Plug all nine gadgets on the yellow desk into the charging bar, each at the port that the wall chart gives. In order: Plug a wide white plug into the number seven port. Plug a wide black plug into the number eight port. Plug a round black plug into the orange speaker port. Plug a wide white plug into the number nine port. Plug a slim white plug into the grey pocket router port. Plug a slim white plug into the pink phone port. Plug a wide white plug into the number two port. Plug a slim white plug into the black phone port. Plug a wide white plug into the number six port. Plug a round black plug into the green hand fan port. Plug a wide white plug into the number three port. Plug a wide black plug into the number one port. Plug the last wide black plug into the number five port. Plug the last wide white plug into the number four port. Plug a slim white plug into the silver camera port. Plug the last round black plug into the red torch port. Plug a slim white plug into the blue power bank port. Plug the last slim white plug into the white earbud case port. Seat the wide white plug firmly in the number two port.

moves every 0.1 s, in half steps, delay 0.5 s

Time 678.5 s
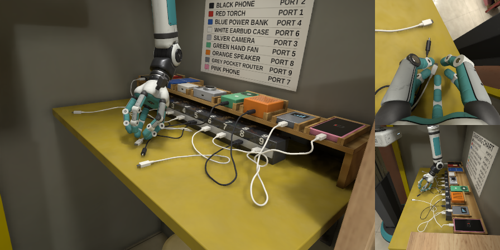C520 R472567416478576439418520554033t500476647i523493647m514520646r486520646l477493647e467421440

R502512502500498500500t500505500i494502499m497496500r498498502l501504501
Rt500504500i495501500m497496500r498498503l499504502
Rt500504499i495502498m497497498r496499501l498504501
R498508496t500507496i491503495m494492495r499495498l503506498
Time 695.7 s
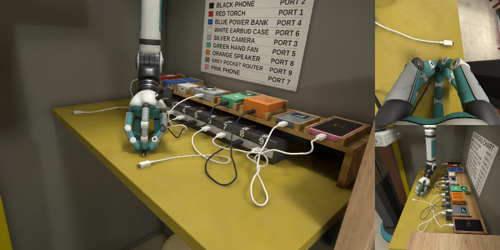C520 R477571404505576436403520517014t500484647i515495647m510513647r496512644l489493644e467422439

hold
hold
hold
hold
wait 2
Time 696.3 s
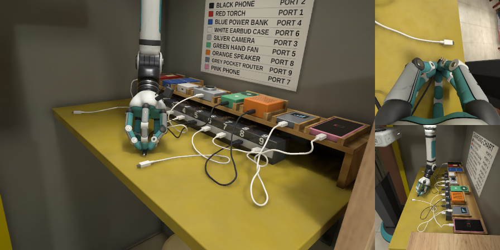C520 R477572404505576436403520517009t500486645i511496644m509510645r496510643l491494643e467422439

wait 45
R500500496
R498496496
R498490498l502504499
R498484498t500505498i496502498m496495497r501495498l504504498
R500482498
R500482496
R500480496r502494497
R498480496
Ri496502498
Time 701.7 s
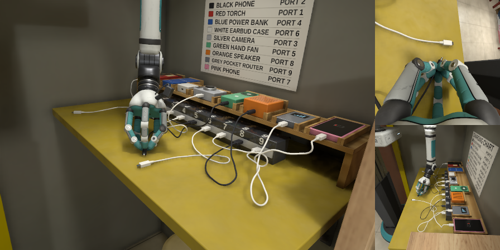C520 R477570404505577436403520517009t500486645i510496644m508510645r495510644l490494644e467420439

R500496498
hold
Rm496495497
hold
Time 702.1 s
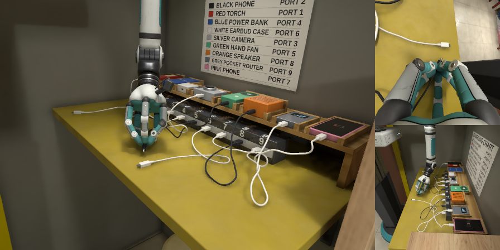C520 R477566404505577436403520517009t500487645i509497644m508509645r495511645l490495644e467416438

R500496496498494500500
R504492496498486500500
R507486495496478500500
R509482493494470497500
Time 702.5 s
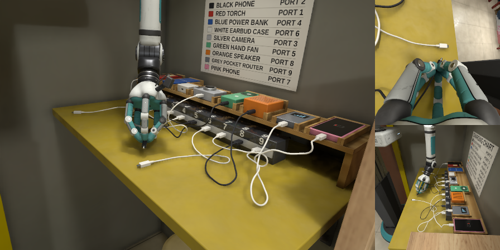C520 R477565404505577436403520517009t500487645i509497644m508509645r495511645l490495644e467416438

R511480493492466497500
R511480491492464497500
R511480493494464497500
R511482495494464495500
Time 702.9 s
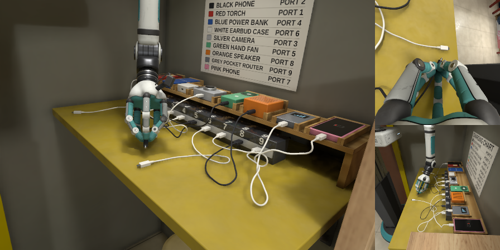C520 R478564403511575435402520507009t500487645i509497644m507509645r495511645l490495644e466415439

R506486501494464495500
R501490510494464497500
R496492518496464498500
R494494519498464496500
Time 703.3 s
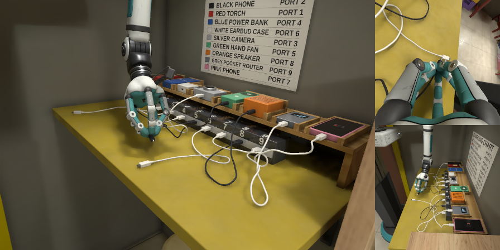C520 R481560402530572437405521479009t500487645i509497644m507509645r495511645l490495644e463413442

R494496521498464496500
R494498521498464498500
R494498521498464498500
R494496521498464496500
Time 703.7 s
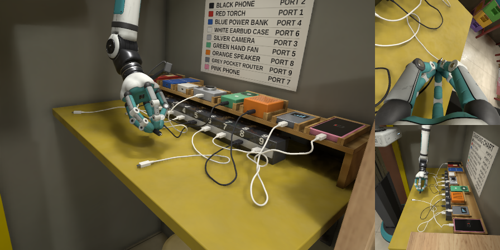C520 R482557405548568445414522453009t500487645i509497644m507509645r495511645l490495644e459413446

R494496521498464496500
R492498521498464498500
R487498523500464500500
R485498526502462500500
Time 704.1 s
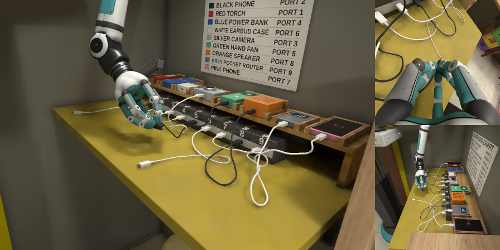C520 R481557411563566459431523431009t500487645i509497644m507509645r495511645l490495644e455415450

R481498526502462502500
R479498526502464504500
R477498526500464504500
R477500528500464504500
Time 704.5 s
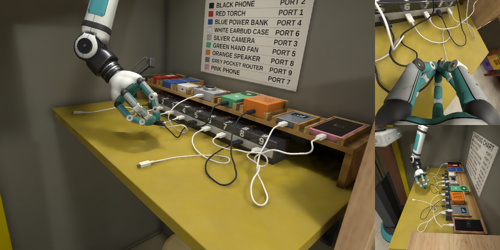C520 R480556417573565477453523415009t500487645i509497644m507509645r495511645l490495644e452418453

R479500528502464504500
R481498528502464504500
R479498526500464504500
R479498528500464504500
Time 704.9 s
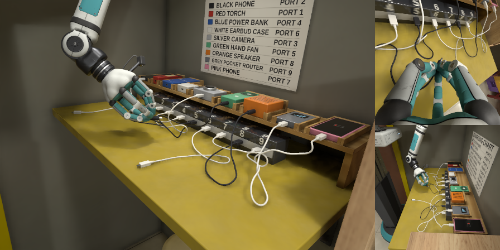C520 R475556424575567498478523405009t500487645i509497644m507509645r495511645l490495644e451420454

R479498528500462504500
R479498528500462504500
R481500528500464504500
R481500528498464504500
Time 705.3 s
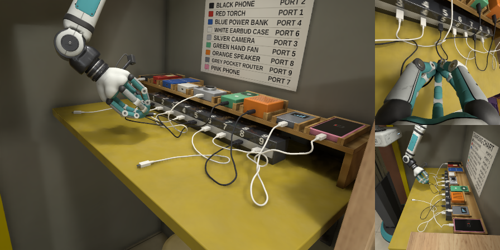C520 R470556431570569518504522402009t500487645i509497644m507509645r495511645l490495644e454421453

R479498528497464506500
R479498530498464504500
R478496536500466504500
R475492543500470502500
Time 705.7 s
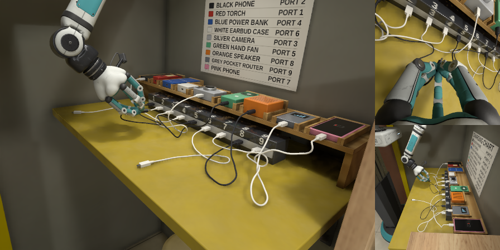C520 R465556439561571536530521407009t500487645i509497644m507509645r495511645l490495644e458420449

R470488555500476500500
R462486566502482500500
R460482572502484500500
R460482572502486500500
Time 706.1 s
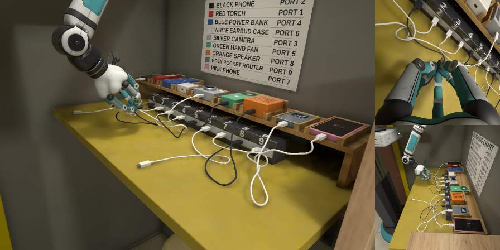C520 R460556447547574549553520418008t500487645i509497644m507509645r495511645l490495644e461417445

R461482574502488498500
R464482572502488498500
R472482569
R487484565504500498500
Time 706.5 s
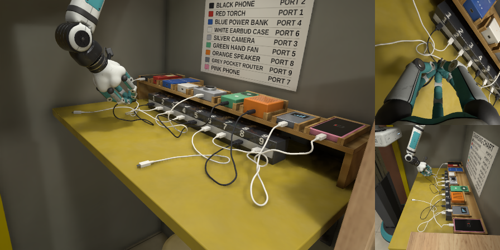C520 R452553461539573556565520427008t500487645i509497644m507509645r495510645l490495644e448412455

R511484560506514499500
R534486554506526497500
R544488551506532497500
R547488550504534496500
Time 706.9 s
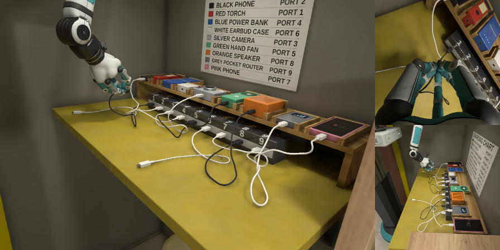C520 R444550478535572559571521433008t500487645i509497644m507509645r495510645l490495644e432405462

R545490545505530494500
R542492539505524494500
R531496528502514498500
R519498514500506500500
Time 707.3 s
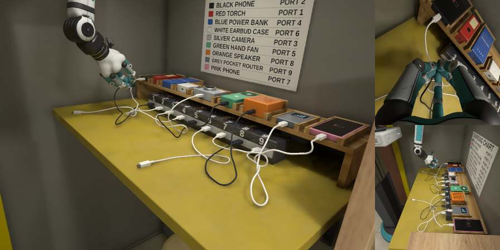C520 R451547491546569556559523423008t500487645i509497644m507509645r495510645l490495644e424402464

R508498503
hold
hold
hold
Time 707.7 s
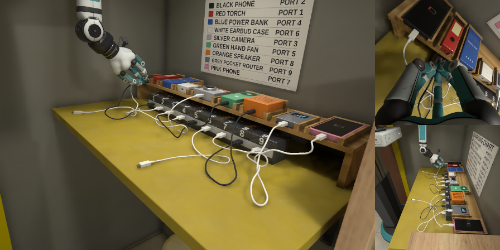C520 R460546500557566548545523414008t500487645i509497644m507509645r495510645l490495644e422402464

hold
hold
hold
R502498498
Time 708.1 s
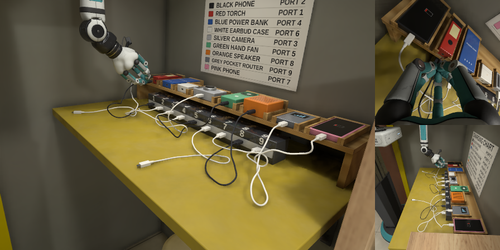C520 R461546501558566548545523414008t500487645i509497644m507509645r495510645l490495644e423402464

R502498500
R502498500
R504496502
R504496502
R504496502
R504498500
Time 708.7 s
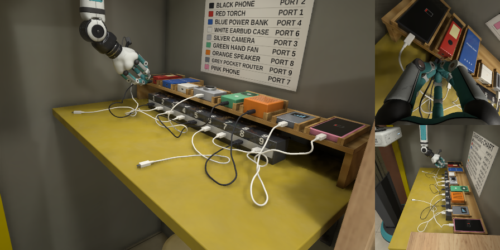C520 R461546501558566548545523414008t500487645i509497644m507509645r495510645l490495644e423403464

R506498501
R504498500
R504498500
R504498500
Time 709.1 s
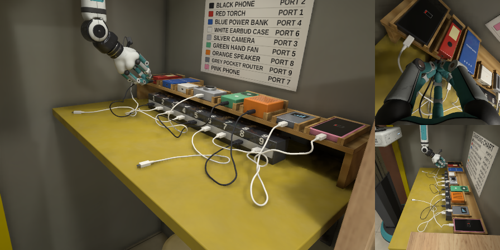C520 R462546502558566548545523414008t500487645i509497644m507509645r495510645l490495644e423402464

R506498503i498501499m497497498r501495498l503503499
hold
R504496500l503502498
R504496500
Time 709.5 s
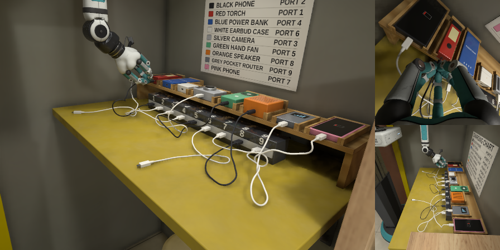C520 R463546503558566548545523414008t500487645i509497644m507509645r495510645l490495644e424402464

Rl504502497
hold
hold
hold
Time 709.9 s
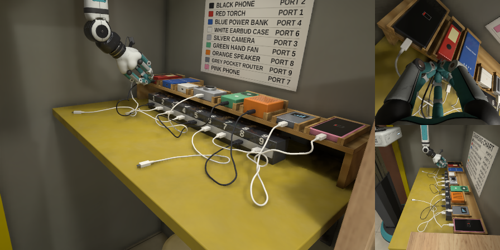C520 R463546503558566548545523414009t500487645i509497644m507510645r494511645l489495645e424402464

Rr502495497
hold
hold
hold
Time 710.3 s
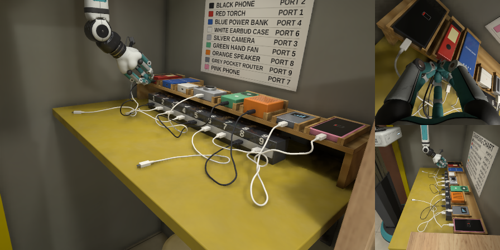C520 R463546503558567548545523414009t500488645i509497644m507510645r494511645l489495645e424402464

hold
hold
hold
hold
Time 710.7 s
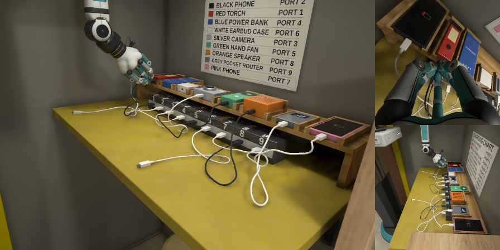C520 R463546503558567547545523414009t500488645i509497644m507510645r494511645l489495645e424402464

hold
hold
hold
hold
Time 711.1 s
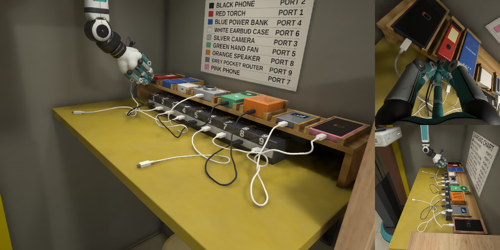C520 R463546503557567548545523414009t500488645i509497644m507510645r494511645l489495645e424402464

hold
hold
hold
hold
